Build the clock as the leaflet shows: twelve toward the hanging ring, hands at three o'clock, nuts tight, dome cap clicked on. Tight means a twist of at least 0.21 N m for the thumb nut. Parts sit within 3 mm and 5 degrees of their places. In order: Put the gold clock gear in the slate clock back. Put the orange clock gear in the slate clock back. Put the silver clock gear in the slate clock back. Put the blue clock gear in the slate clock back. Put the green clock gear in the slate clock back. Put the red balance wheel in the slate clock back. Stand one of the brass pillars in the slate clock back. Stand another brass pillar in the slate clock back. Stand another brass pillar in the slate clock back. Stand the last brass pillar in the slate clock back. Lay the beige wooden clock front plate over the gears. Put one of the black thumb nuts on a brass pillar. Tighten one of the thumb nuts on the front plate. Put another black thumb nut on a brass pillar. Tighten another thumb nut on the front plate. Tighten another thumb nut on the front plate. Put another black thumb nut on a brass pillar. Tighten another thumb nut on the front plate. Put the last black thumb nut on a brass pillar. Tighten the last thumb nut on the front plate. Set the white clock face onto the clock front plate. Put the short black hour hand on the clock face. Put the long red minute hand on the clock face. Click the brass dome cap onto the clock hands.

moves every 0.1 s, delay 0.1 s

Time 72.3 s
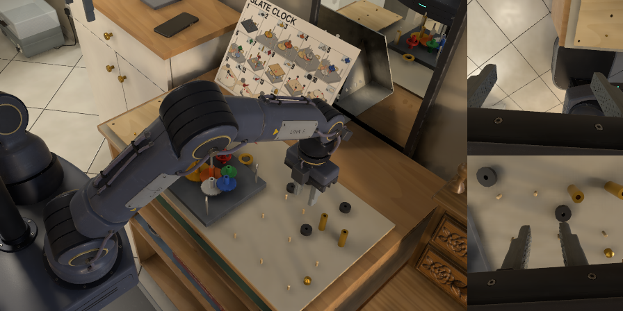C546 R546702412499600501566501424032e488606371 L402645521500600500565500424110e347589467

R525511490
R510514495
R501509499
hold
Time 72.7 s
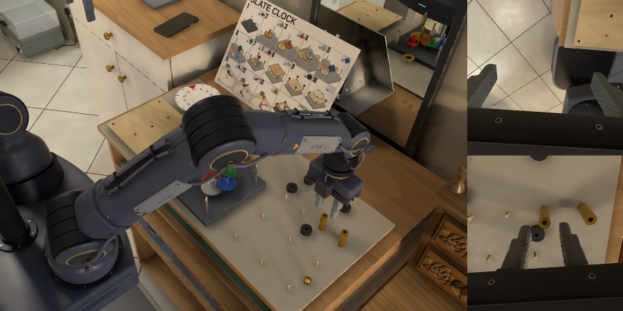C546 R555707409499600500566501425032e495613372 L402645521500600500565500424110e347589467

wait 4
R499499500
hold
hold
R499510500e505506499
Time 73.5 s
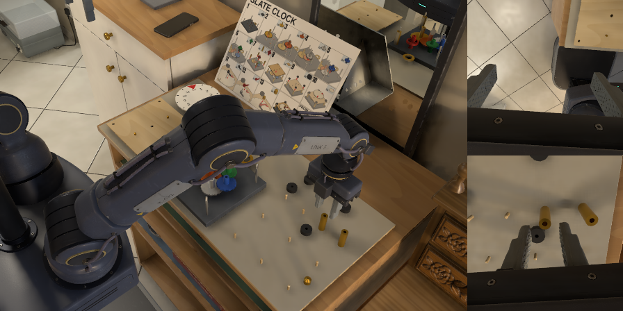C546 R555707409500600500565500424032e495613372 L402645521500600500565500424110e347589467

R499521500
R499523499
R499519499
R499510500
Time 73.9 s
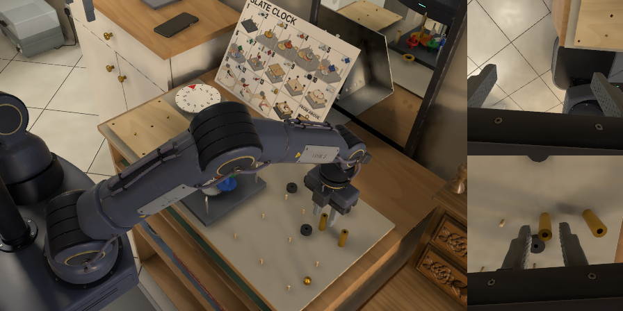C546 R555715409500600500565500424032e498616372 L402645521500600500565500424110e347590467

hold
hold
R500499499500500500468
hold
hold
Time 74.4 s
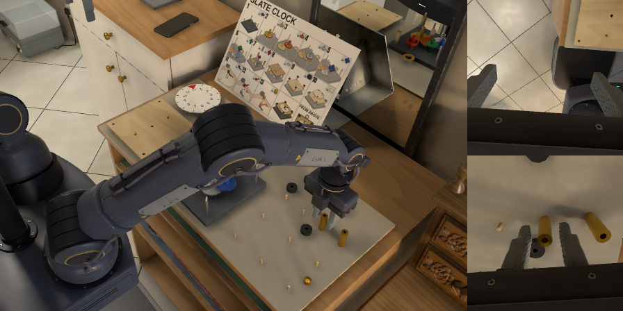C546 R555717409500600500565500424032e499617372 L402645521500600500565500424110e347590467

R499499500
hold
hold
hold
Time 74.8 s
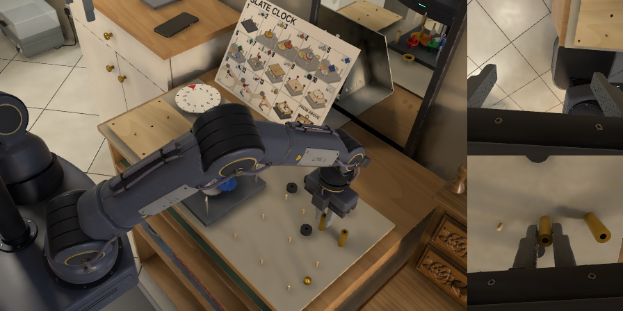C546 R555717409500600500565500424015e499617373 L402645521500600500565500424110e347590467

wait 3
R499487500
R496474502
R483470513
R469475525
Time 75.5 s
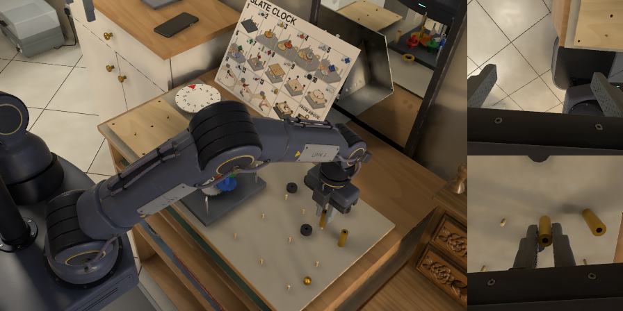C546 R555712409500600500565500424015e497615372 L403645521500600500565500424110e347590467

R463477532
R461478533
R460478533
R460479533
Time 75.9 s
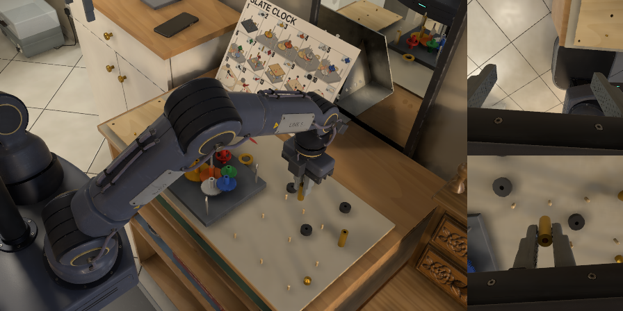C546 R540702422500600500565500424015e488607375 L402645522500600500565500424110e347590467

R460479533
R462481531
R470487524
R477495518500500500500
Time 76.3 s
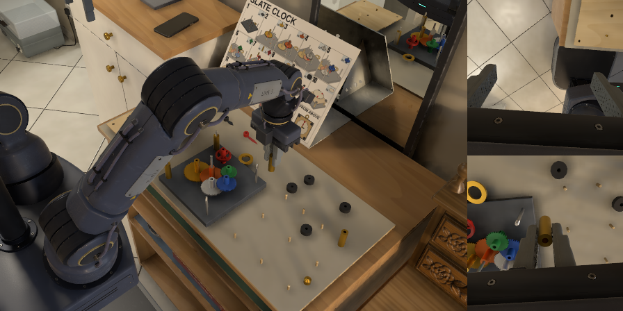C546 R523693437500600500565500424015e481601378 L402645522500600500565500424110e347590467

R488504510
R495510503
R499508500
R500502499
